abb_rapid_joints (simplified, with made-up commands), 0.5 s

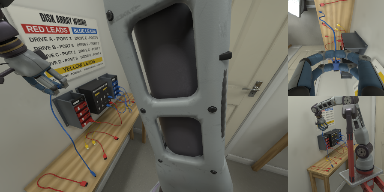R joints -29 10 93 -21 78 3, 751 159 1233, 18 -30 -94, 86 51 1, 0, tips 18 -8 131, 18 5 130, -18 14 130, -18 -14 130. Torso joints 419. Base. Camera 277 132 1414, 65 -56 -51, -65 -76 0
MoveAbsJ [-28.5,9.8,92.5,-20.7,77.5,2.6], v10, fine, tool0;
g_MoveTo 0.0;
Set_thumb [18.5,-7.7,131.3];
Set_index [18.4,4.8,130.3];
Set_middle [-18.4,13.6,129.9];
Set_ring [-18.4,-14.1,130.5];
Set_torso [418.9];
Set_base [0.0,0.0,0.0];

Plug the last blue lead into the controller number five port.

MoveAbsJ [-28.2,10.2,91.7,-20.7,77.8,2.1], v10, fine, tool0;
Set_thumb [18.4,10.6,116.5];
Set_index [18.4,-21.8,108.3];
Set_middle [-18.4,-12.2,111.5];
Set_ring [-18.4,12.9,111.1];
Set_base [0.1,0.1,0.0];
